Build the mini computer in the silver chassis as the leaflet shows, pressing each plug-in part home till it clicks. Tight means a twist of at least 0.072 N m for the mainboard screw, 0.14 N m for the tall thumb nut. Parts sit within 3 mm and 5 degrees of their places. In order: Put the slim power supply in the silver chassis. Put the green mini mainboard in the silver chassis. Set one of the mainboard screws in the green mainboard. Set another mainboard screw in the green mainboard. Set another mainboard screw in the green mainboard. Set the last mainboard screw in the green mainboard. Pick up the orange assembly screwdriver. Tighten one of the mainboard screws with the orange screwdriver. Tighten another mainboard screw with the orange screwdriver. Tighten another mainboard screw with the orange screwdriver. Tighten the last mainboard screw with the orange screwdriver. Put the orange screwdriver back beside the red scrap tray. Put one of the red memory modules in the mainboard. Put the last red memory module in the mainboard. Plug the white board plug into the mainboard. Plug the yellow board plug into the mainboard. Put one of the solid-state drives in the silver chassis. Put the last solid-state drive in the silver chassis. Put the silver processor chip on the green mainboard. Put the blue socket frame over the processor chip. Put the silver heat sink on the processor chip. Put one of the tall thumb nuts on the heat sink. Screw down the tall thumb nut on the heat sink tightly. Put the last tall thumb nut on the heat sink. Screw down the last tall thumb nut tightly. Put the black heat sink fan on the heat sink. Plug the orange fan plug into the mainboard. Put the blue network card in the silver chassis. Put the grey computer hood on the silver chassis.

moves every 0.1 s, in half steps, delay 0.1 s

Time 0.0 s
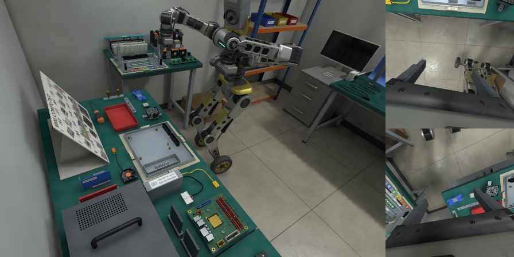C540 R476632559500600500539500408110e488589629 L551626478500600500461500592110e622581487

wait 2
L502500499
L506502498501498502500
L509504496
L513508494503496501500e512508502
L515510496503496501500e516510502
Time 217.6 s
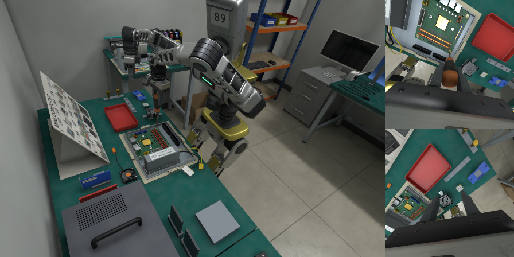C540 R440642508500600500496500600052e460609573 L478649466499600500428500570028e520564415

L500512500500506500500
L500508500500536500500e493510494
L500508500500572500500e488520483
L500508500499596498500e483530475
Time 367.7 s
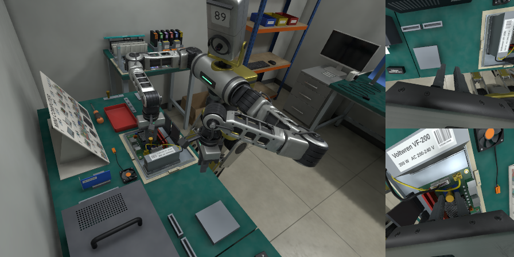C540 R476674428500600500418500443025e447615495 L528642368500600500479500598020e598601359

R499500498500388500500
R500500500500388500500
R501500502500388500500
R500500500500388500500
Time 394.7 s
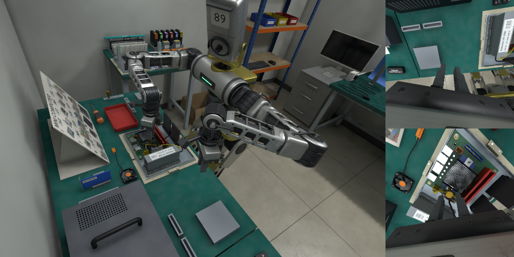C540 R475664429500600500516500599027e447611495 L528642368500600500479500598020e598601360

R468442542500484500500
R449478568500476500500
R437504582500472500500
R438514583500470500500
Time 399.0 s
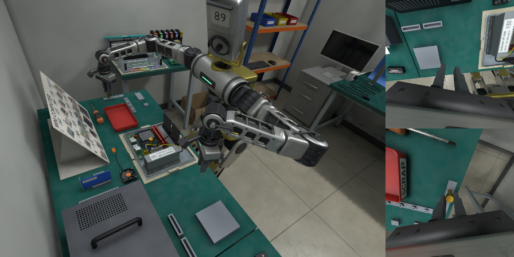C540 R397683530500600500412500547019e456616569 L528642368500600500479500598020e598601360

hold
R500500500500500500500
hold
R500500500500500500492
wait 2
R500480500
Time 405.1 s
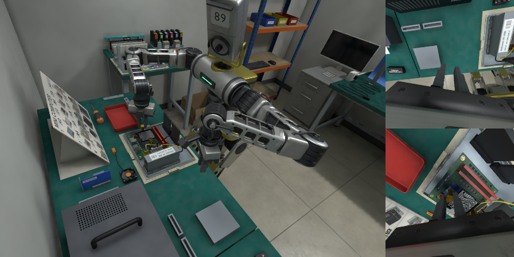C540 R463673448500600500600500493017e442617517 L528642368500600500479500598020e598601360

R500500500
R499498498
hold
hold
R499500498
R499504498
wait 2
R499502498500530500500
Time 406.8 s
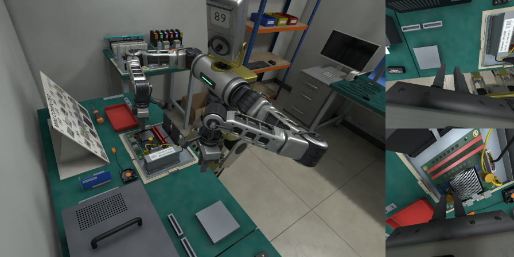C540 R463673448501600500506500400017e442620517 L528642368500600500479500598020e598601360

R498502501501612502500
R499502503501612502500
R499502503500612500500
R499502503502612499500
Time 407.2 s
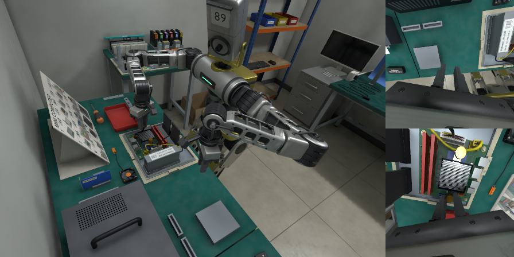C540 R463673448500600499430500429017e442621517 L528642368500600500479500598020e598601360

R499502503502612499500
R499502503502612499500
R502502504502612499500
R502502504502612499500
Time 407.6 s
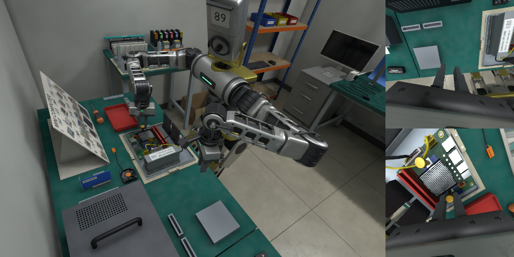C540 R463673447500600499400500504017e442623517 L528642368500600500479500598020e598601360

R502502504502610499500
R502502504502610499500
R503502501502612499500
R503502501502612499500
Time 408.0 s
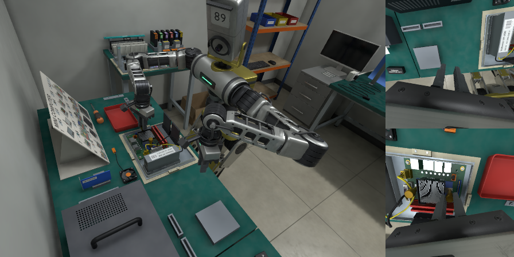C540 R463674448500600500436500577017e442624516 L528642368500600500479500598020e598601360

R503502501500612500500e501506502
R503502501500612500500
R503502501499610498500
R502502499499610498500
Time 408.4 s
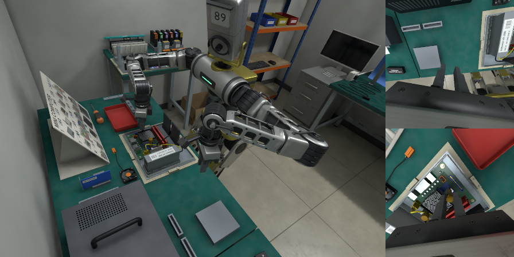C540 R463674448500600500514500599017e443626517 L528642368500600500479500598020e598601360

R502502499500608500500
R502502499500596500500
R502502499499578498500
R502502499499546498500
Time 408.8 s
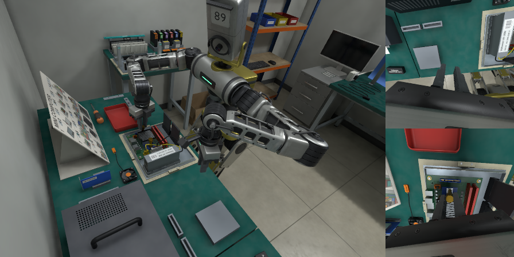C540 R463674448500600500575500566017e443628516 L528642368500600500479500598020e598601360

hold
R502502499500502500500
hold
hold
R502502499500498500510
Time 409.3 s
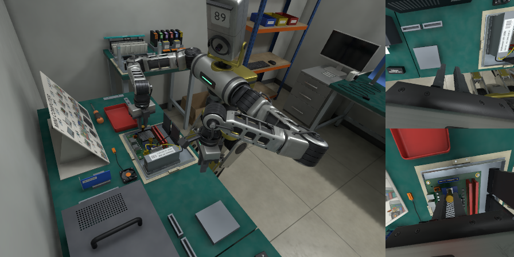C540 R463674448500600500580500560017e443629516 L528642368500600500479500598020e598601360

R502502499500498500508
hold
hold
R500500500500496500500
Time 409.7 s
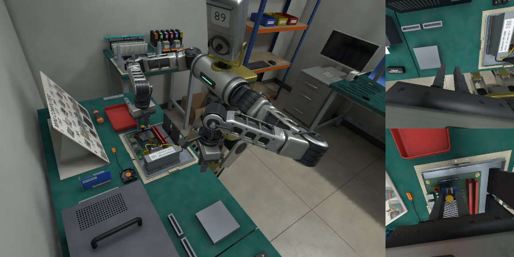C540 R463674448500600500579500561027e443629516 L528642368500600500479500598020e598601360

R498498501500472500500e497490503
R498498501500444500500
R498498501500418500500
R500500500500400500500
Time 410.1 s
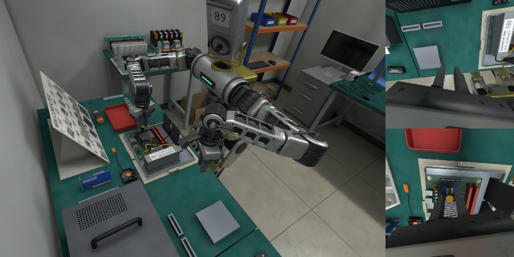C540 R463674448500600500551500586025e443627516 L528642368500600500479500598020e598601360

R500500500500390500500
R500500500500388500500
R500500500500388500500
R500500500500388500500
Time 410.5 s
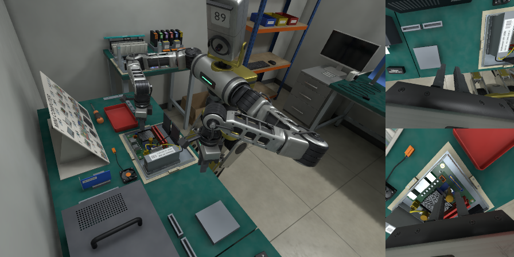C540 R463674448500600500471500596025e443625517 L528642368500600500479500598020e598601360

R500500500500388500500
R500500500500390500500
R500500500500390500500
R500500500500388500500
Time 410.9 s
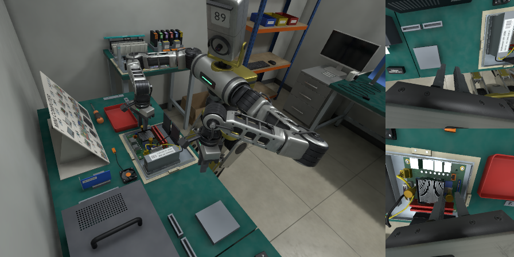C540 R463674448500600500410500544025e442623517 L528642368500600500479500598020e598601360

R500500500500388500500
R500500500500388500500
R500500500500388500500
R500500500500390500500
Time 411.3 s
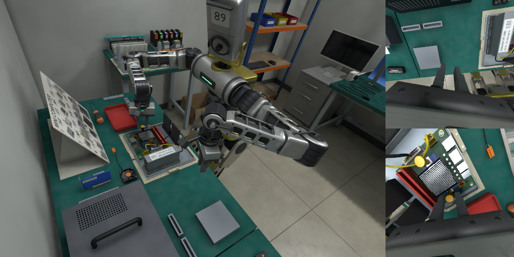C540 R463674448500600500407500462025e442622517 L528642368500600500479500598020e598601360

R500500500502390499500
R500500500502388499500
R500500500500388500500e498486501
R500500500499388498500
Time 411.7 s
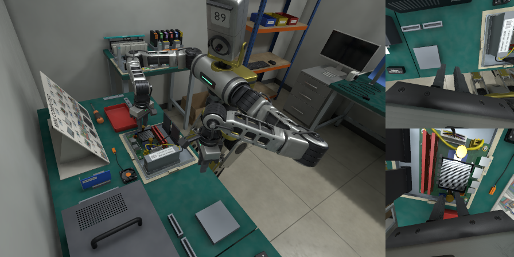C540 R463674448500600500466500406025e442620517 L528642368500600500479500598020e598601360

R500500500500388500500
R500500500500390500500
R500498500500390500500
R500498500500392500500
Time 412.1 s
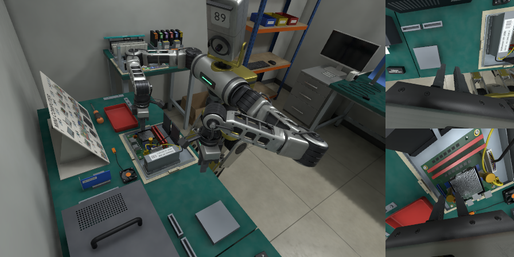C540 R463673448500600500546500411025e442619517 L528642368500600500479500598020e598601360

R500500500500406500500
R500502500500428500500
R500500500500460500500
R500500500
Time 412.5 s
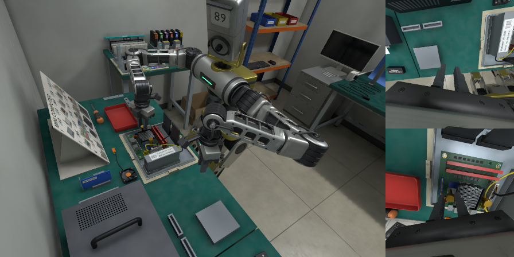C540 R463673448500600500585500447025e442618517 L528642368500600500479500598020e598601360

hold
R500500500500500500492
hold
R498500501500500500492
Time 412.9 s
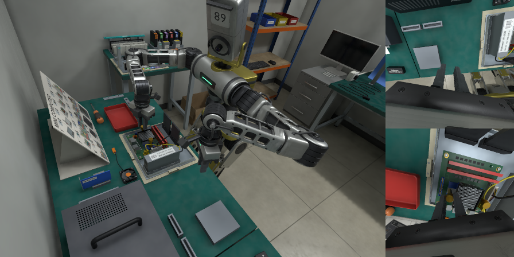C540 R463673448500600500585500448018e442618517 L528642368500600500479500598020e598601360

hold
R498500501500504500492
R498500501500528500500
R498500501500556500500
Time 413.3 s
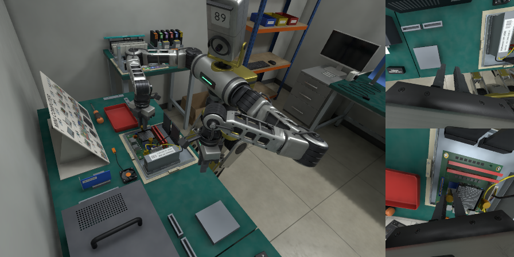C540 R463673448500600500581500441017e442619517 L528642368500600500479500598020e598601360

R498500501500584500500
R498500501500604500500
R498500501500612500500
R498500501500612500500e500498500
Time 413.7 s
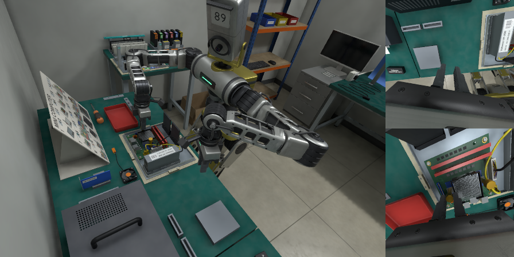C540 R463674448500600500524500403017e442620517 L528642368500600500479500598020e598601360

R498500501500612500500
R498500501500614500500
R499500503500614500500
R499500503500614500500
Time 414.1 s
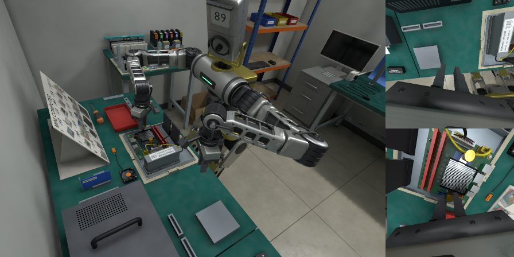C540 R463674448500600500444500417017e442620517 L528642368500600500479500598020e598601360

R499500503500614500500
R499500503500614500500
R499500503500612500500
R499500503500612500500
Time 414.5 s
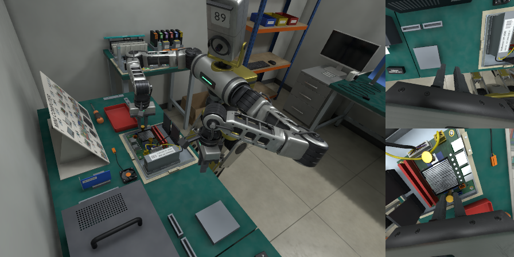C540 R463674448500600500401500486017e442622517 L528642368500600500479500598020e598601360

R499500503500614500500
R499500503502614499500
R499500503502614499500
R499500503500614500500
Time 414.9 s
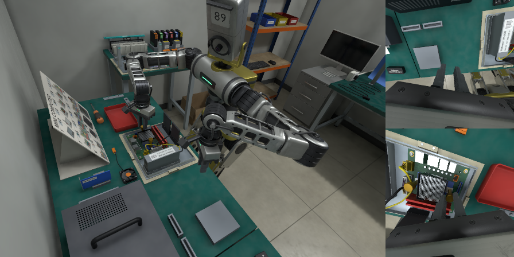C540 R463674448500600500423500564017e442624517 L528642368500600500479500598020e598601360

R501500502500612500500e500500500
R501500502500612500500
R501500502500614500500
R501500502500612500500
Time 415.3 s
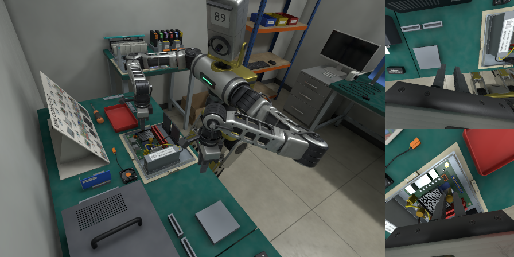C540 R463674448500600500496500600017e442625517 L528642368500600500479500598020e598601360

R501500502500612500500
R501500502500608500500
R501500502500592500500
R501500502500572500500
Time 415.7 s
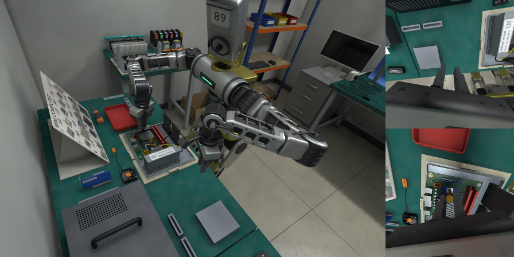C540 R463674448500600500567500574017e443627517 L528642368500600500479500598020e598601360

R500500500500540500500
hold
R500500500500502500500
hold
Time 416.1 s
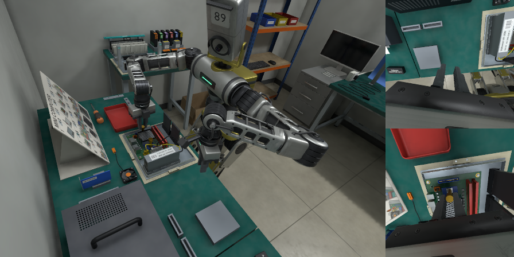C540 R463674448500600500580500561017e443628516 L528642368500600500479500598020e598601360

hold
R500500500500500500510
R500500500500500500508
hold
hold
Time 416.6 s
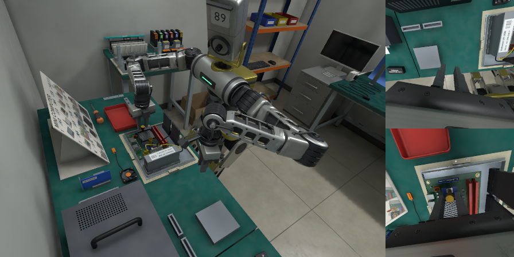C540 R463674448500600500580500561025e443628516 L528642368500600500479500598020e598601360

R500500500500496500500
R500500500500472500500
R500500500500444500500
R500500500500418500500
R500500500500398500500
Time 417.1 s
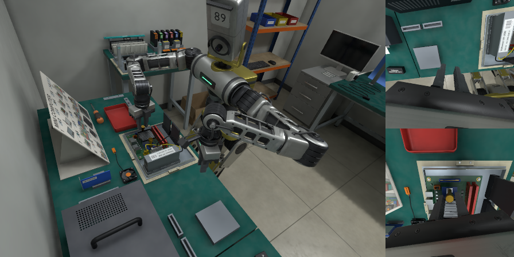C540 R463674448500600500559500581025e443627516 L528642368500600500479500598020e598601360

R498500501500390500500
R498500501500388500500
R500500500500388500500
R502500499500390500500
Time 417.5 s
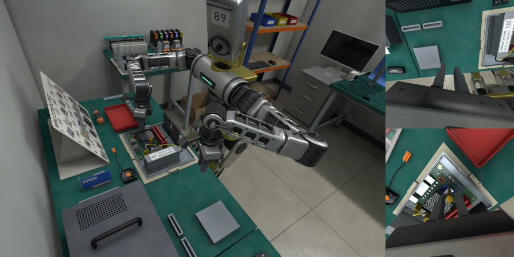C540 R463674448500600500481500598025e442625517 L528642368500600500479500598020e598601360

R500500500500390500500
R500500500500388500500
R500500500500388500500
R500500500500388500500e498486501
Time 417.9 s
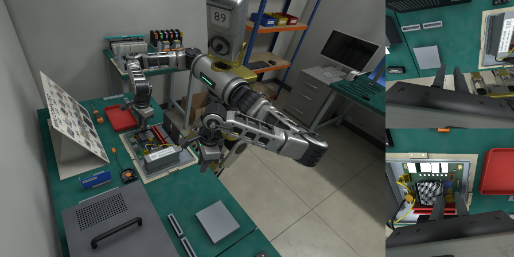C540 R463674448500600500415500552025e442624517 L528642368500600500479500598020e598601360

R500500500500388500500
R500498500500388500500
R501500502500390500500
R500500500500390500500
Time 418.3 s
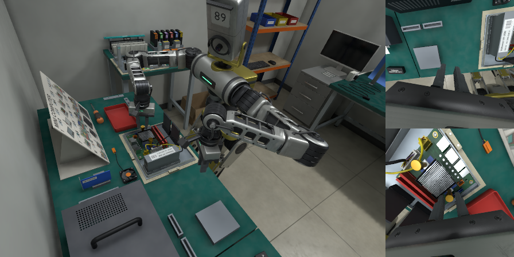C540 R463674448500600500404500472025e442621517 L528642368500600500479500598020e598601360

R500500500500388500500
R500500500500388500500
R500500500500388500500
R500500500502388499500
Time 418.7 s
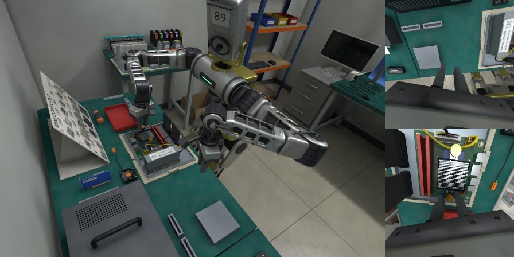C540 R463674448500600500456500410025e442620517 L528642368500600500479500598020e598601360

R500500500502388499500
R500500500500390500500
R500500500500390500500
R500500500500392500500
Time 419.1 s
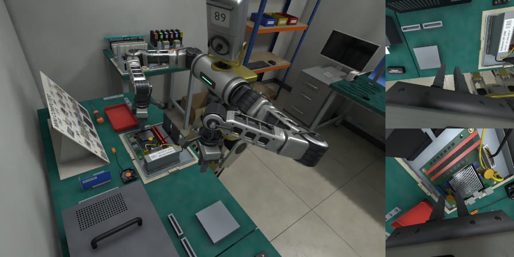C540 R463674448500600500537500407025e442619517 L528642368500600500479500598020e598601360

R500500500499406498500
R500500500500428500500
R500500500500460500500
hold
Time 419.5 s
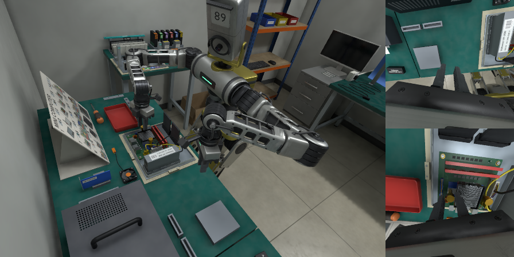C540 R463674448500600500584500446025e442619517 L528642368500600500479500598020e598601360

hold
R500500500500500500492
hold
hold
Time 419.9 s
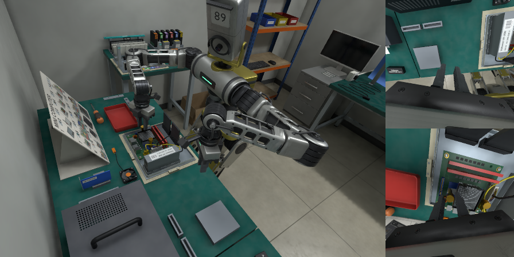C540 R463674448500600500586500448018e442619517 L528642368500600500479500598020e598601360

R498500501500500500492
hold
R498500501500502500492
R498500501500506500500
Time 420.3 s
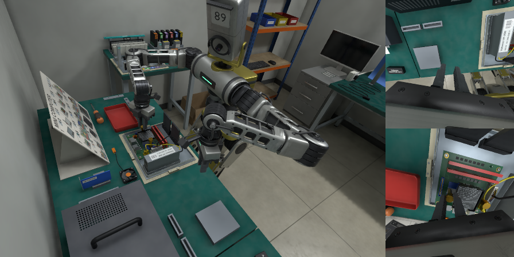C540 R463674448500600500586500448017e442619517 L528642368500600500479500598020e598601360

R498500501500528500500
R498500501500556500500e500498500
R498500501500584500500
R498500501500602500500
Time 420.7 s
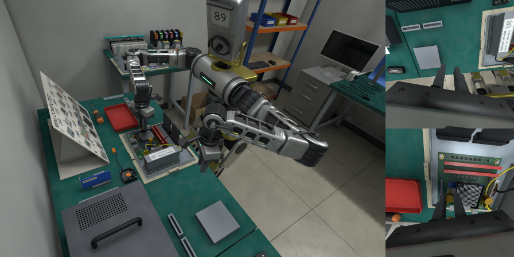C540 R463674448500600500567500426017e442619517 L528642368500600500479500598020e598601360

R498500501500610500500
R498500501500612500500
R498500501500614500500
R498500501502614499500
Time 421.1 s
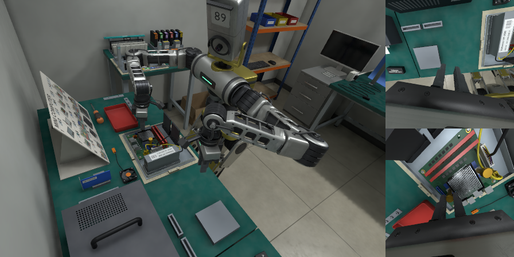C540 R463674448500600500493500400017e442620517 L528642368500600500479500598020e598601360

R498500501502614499500e500500500
R499500503500614500500
R499500503501612502500
R499500503503612501500
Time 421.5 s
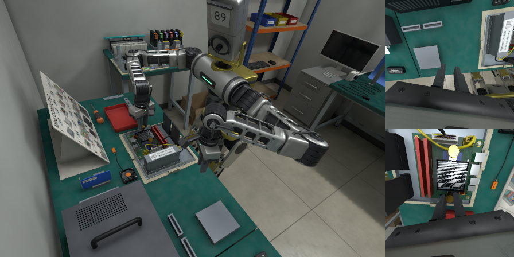C540 R463674448500600499421500439017e442621517 L528642368500600500479500598020e598601360

R499500503502612499500
R499500503500612500500
R499500503502614499500
R499500503502614499500
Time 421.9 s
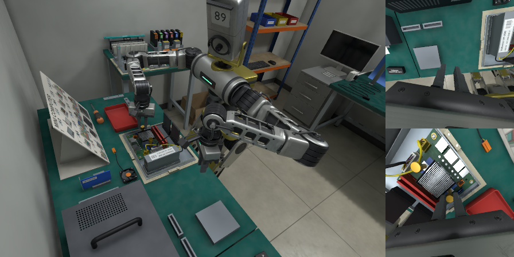C540 R463674447500600500401500517017e442623517 L528642368500600500479500598020e598601360

R499500503500612500500
R501500502500612500500
R501500502500614500500e500502500
R501500502500614500500
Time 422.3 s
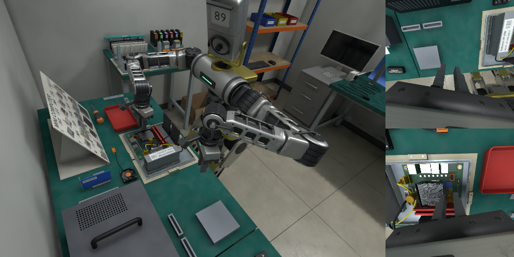C540 R463674448500600500447500585017e442624517 L528642368500600500479500598020e598601360

R501500502500612500500
R501500502500610500500
R501500502500610500500
R501500502500608500500
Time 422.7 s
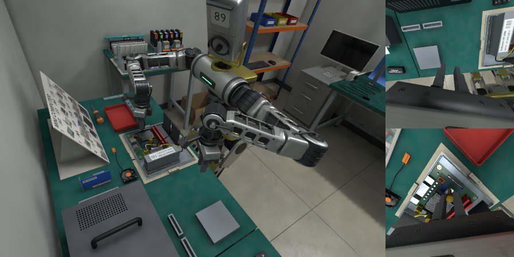C540 R463674448500600500527500596017e443626517 L528642368500600500479500598020e598601360

R501500502500594500500
R500500500500572500500
R500500500500540500500
hold
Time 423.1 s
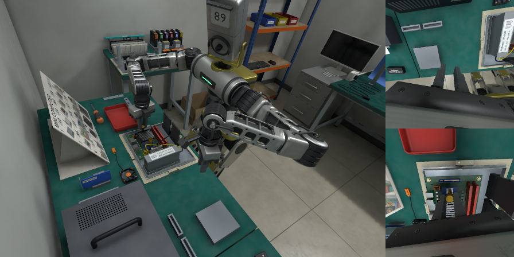C540 R463674448500600500578500563017e443628517 L528642368500600500479500598020e598601360

hold
R500500500500500500510
R500500500500500500508
hold
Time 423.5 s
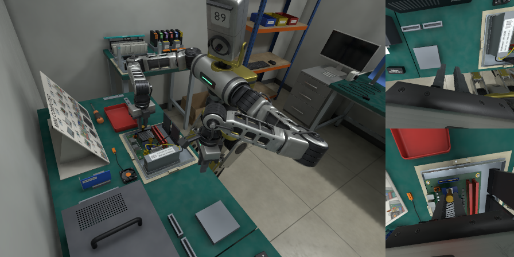C540 R463674448500600500580500561027e443628517 L528642368500600500479500598020e598601360

hold
R500500500500496500500
R500500500500472500500
R500500500500444500500
